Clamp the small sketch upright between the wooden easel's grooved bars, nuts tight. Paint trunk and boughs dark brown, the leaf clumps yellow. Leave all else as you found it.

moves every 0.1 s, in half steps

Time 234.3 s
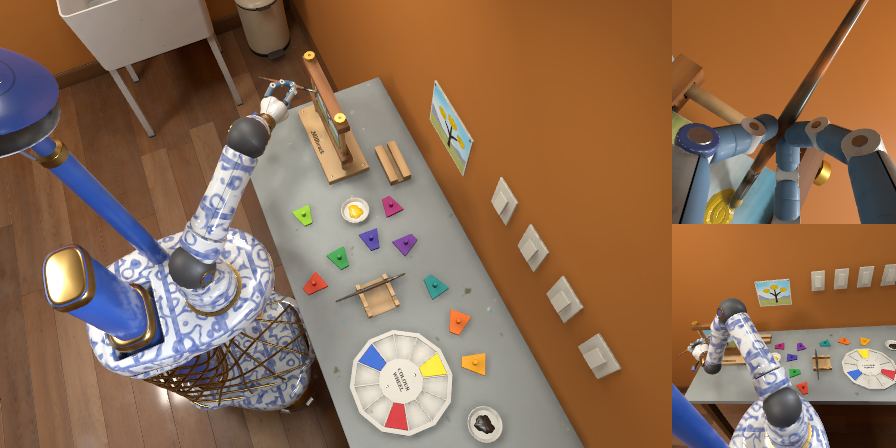C565 R442823518542510590496401512004t500487645i505507643m495507642e433750420

R483496464
R480492456
R483482444
R489468436
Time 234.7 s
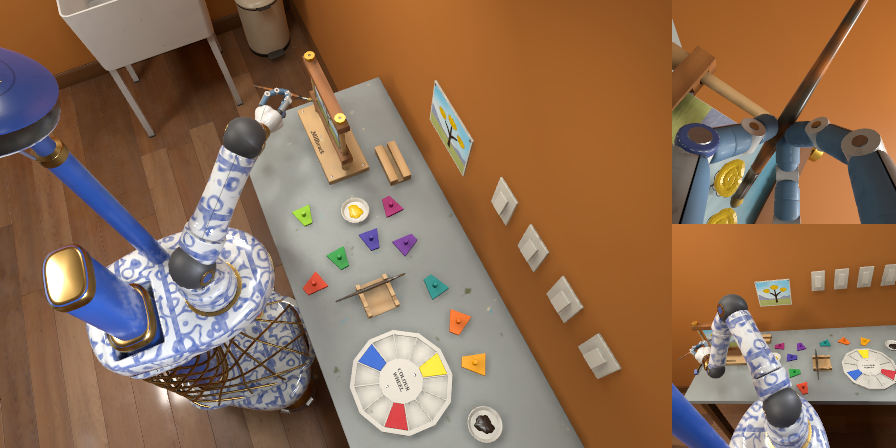C565 R439821508542510590496401513004t500487645i505507643m495507642e432745416

R496452430
R502442426
R507436426
R509436427
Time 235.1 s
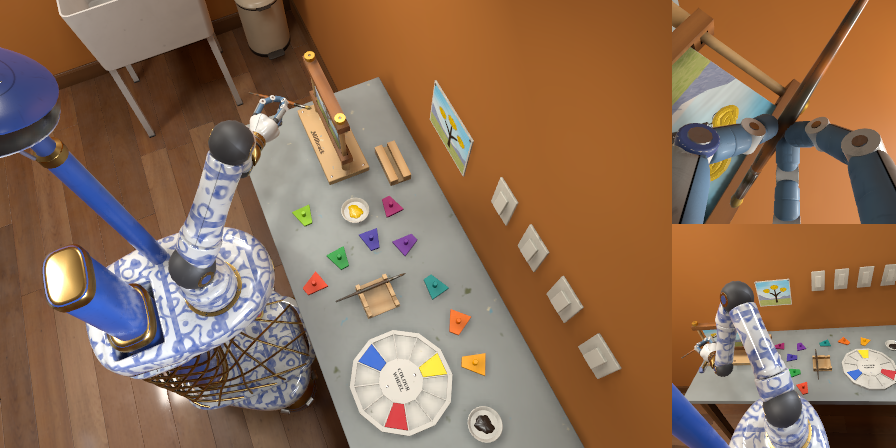C565 R439810492541510591495401513004t500487645i505507643m495506642e428731403

R507436426
R504440432
R503462460500502500500
hold
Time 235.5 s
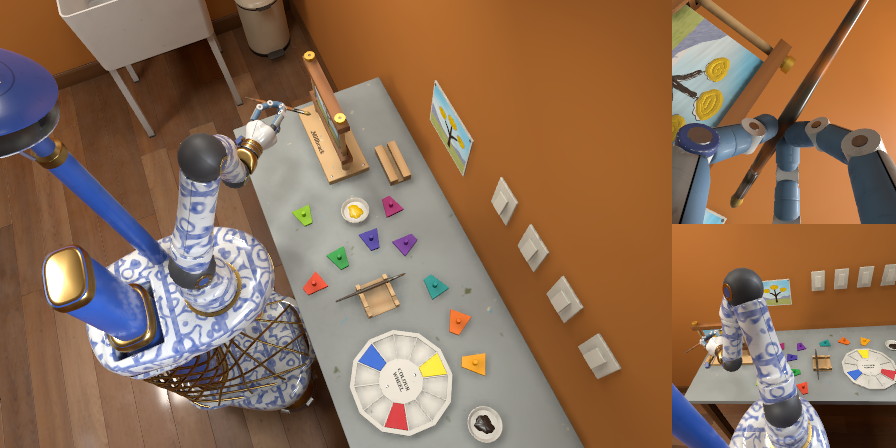C565 R439799479541510590495401513004t500487645i505507643m495506642e418719388

R502500501
hold
hold
hold
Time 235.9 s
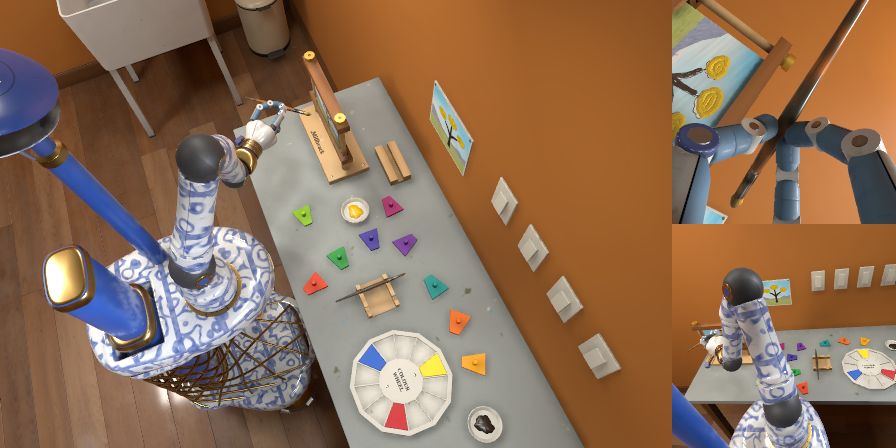C565 R440798479542510590495401513004t500487645i505507643m495506642e418719388

R502530516504502506500e540530533
R501562531508506512500e569560566
R504578539506506511500
R502576538
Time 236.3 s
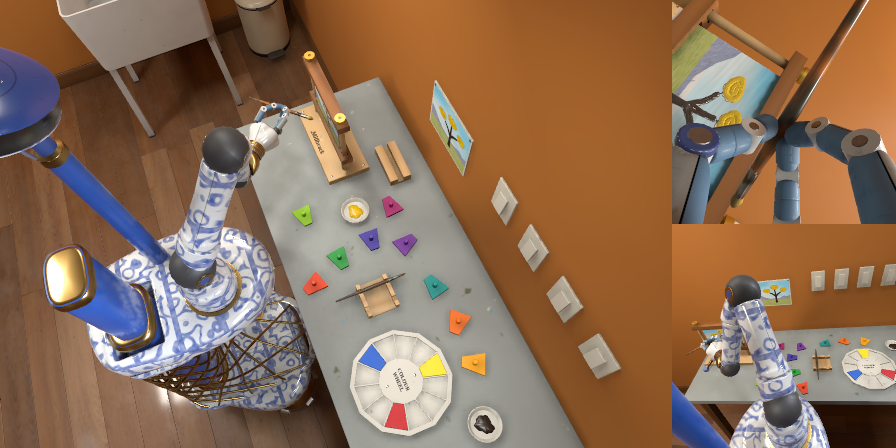C565 R440809485544509589502400509004t500487645i505507643m495506642e429729399

R507570538498498495500
R516564538494494489500
R515540524494494489500
R508516510496496494500
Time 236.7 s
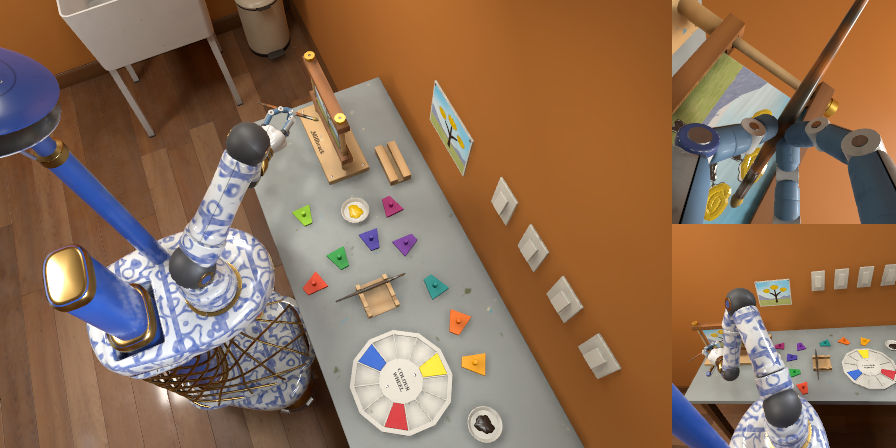C565 R443822492543509590496401512004t500487645i505507643m495506642e436742410

hold
R500500500498500499500
hold
hold
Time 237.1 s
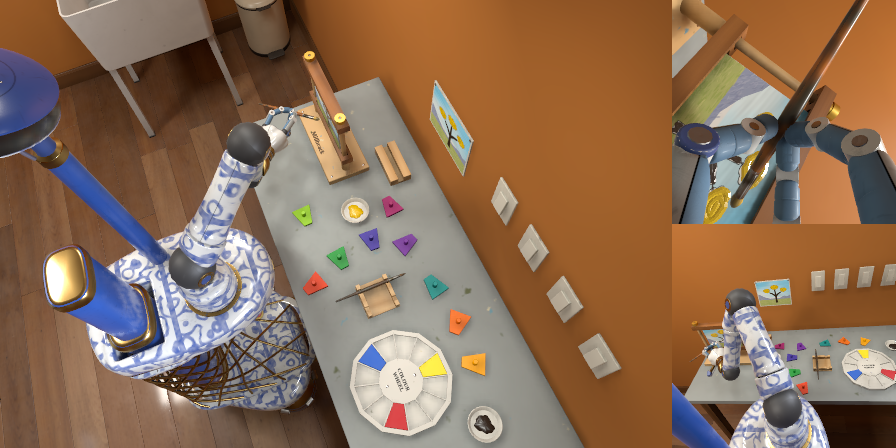C565 R443823493542510590495401513004t500487645i505507643m495506642e436742410

hold
R508502517
R518504534
R519506541
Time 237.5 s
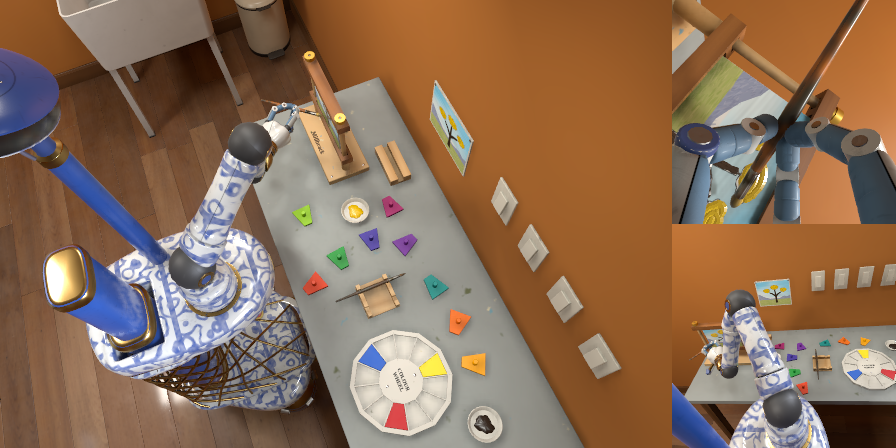C565 R445823496542509590495401513004t500487645i505507643m495506642e436743411

R517504536
R513502525
R508502517
R504500511
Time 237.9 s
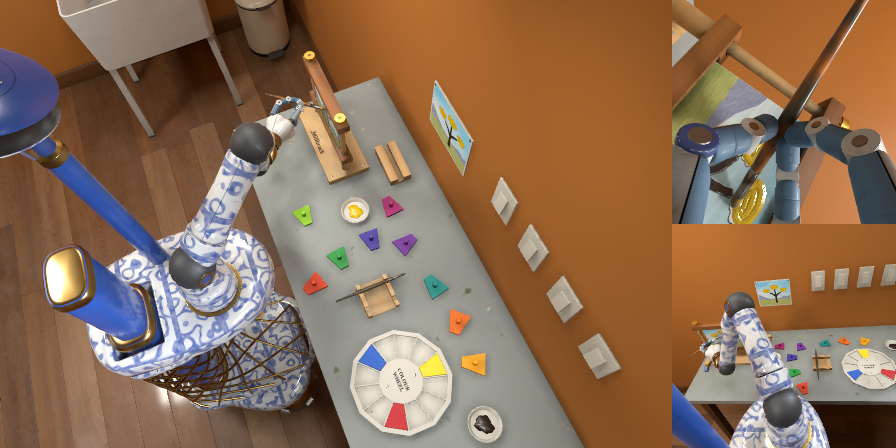C565 R448824503542509590495401513004t500487645i505507643m495506642e436746413

R503500508
hold
R502500501
hold
hold
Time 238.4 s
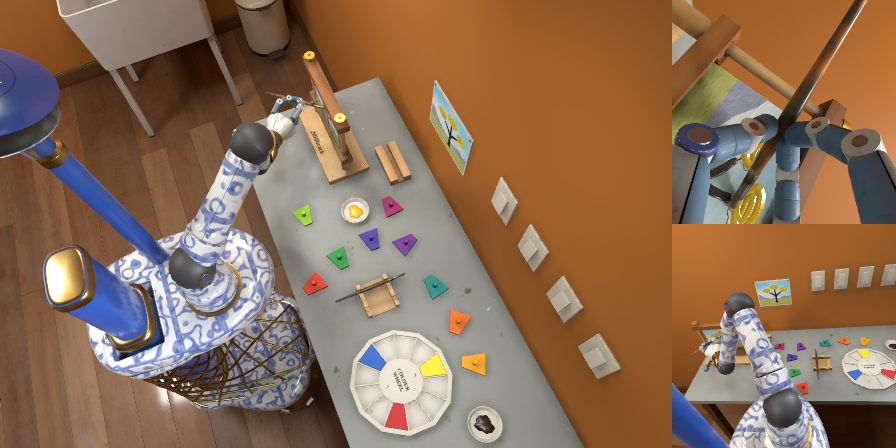C565 R448824504542510590495401513004t500487645i505507643m495506642e437746413

R502496495499498502500
R505492489
R507492485
R506494487
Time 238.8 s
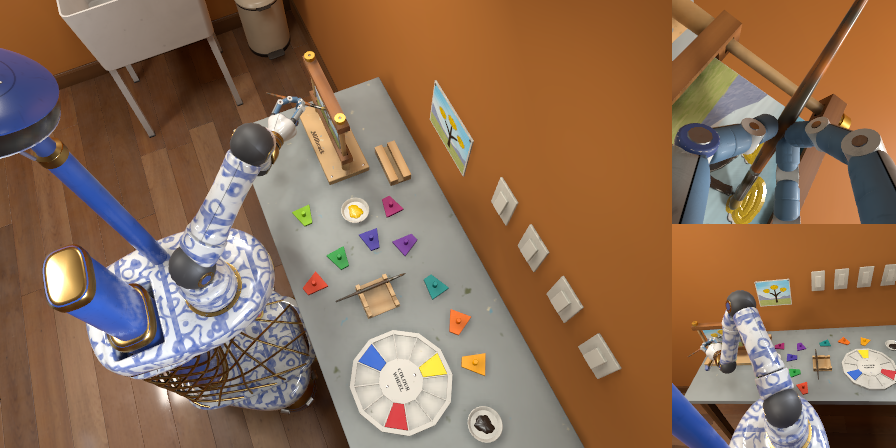C565 R449823502541510590496401513004t500487645i505507643m495506642e437744411

R503492493
R502490496
R502490496
R501490492i483486486
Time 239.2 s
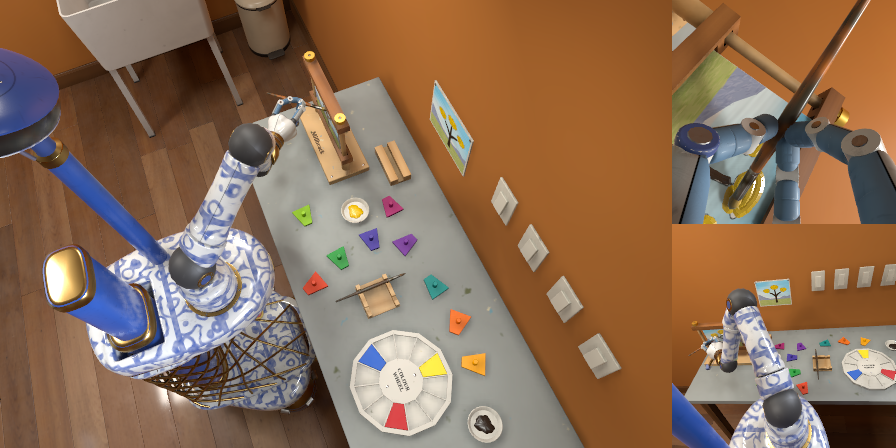C565 R449821501541510590496401513004t500487645i505507643m495506642e436743410

R494492480
R486496467
R480490456
R475480447
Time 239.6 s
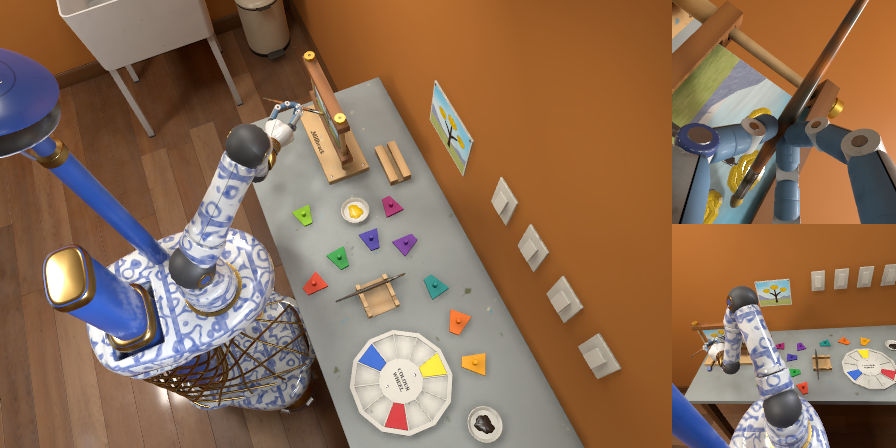C565 R447820494541510590496401513004t500487645i505507643m495506643e435739407

R475454447
R478426451
R479410453
R481412459
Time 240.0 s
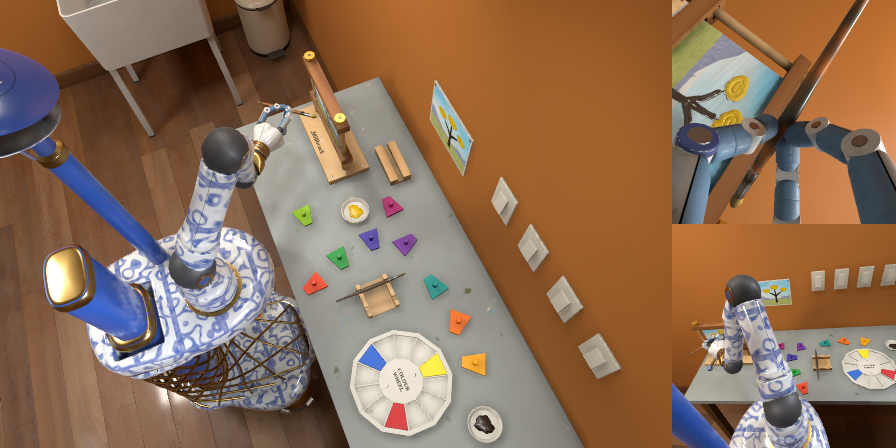C565 R442806483541510590495401514004t500487645i505507643m495506643e425725395

R489444475
hold
hold
R499500502
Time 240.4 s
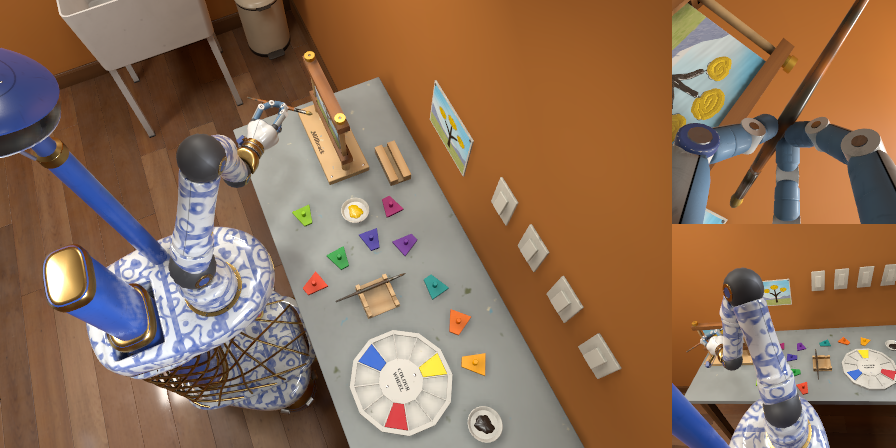C565 R441799480541511590495401514004t500487645i505507643m495506643e418719388

R502500496498502499500
R514510482487504501500
R531524466471506500500
R547536444454506499500
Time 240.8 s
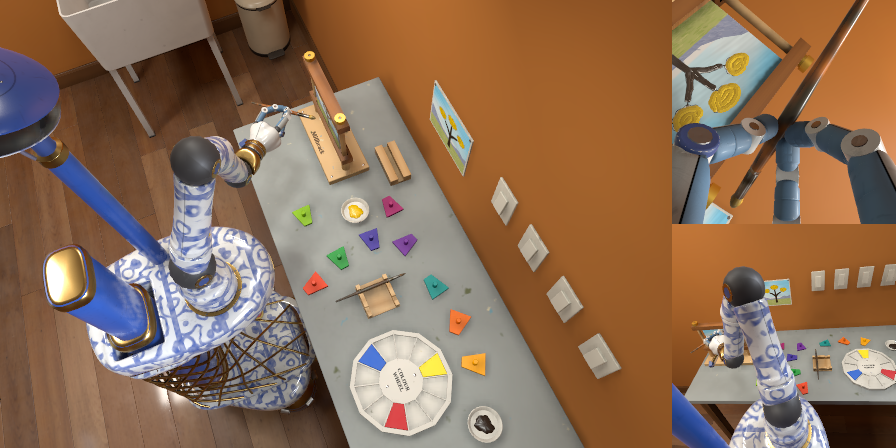C565 R444802476544520588496403524004t500487645i505507643m495506643e415717384

R560546426444508499500
R563548414442506498500
R561548409444504499500
R560546406448504499500
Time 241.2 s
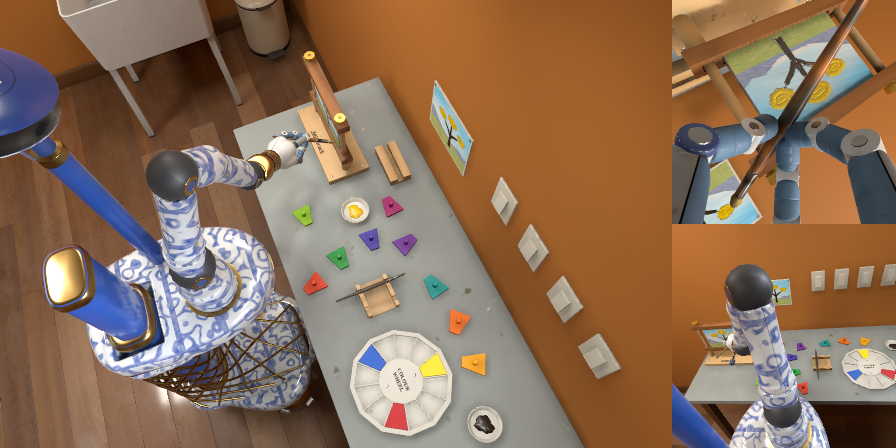C565 R457813458548552571495421561004t500487645i505507643m495506643e407712374

R557544403450502499500
R555544402453500501500
R553542401454498504500
R552542398458498505500
